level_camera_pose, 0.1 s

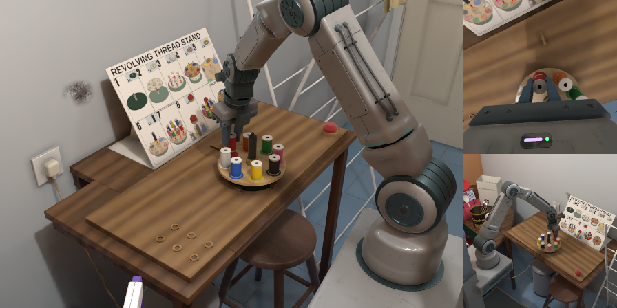R 1 693 1147, -11 98 16, 81 -1 58, 25. Camera 1580, 0 54 84, 100 0 0
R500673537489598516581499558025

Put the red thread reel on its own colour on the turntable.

R500674537489598516581499558000
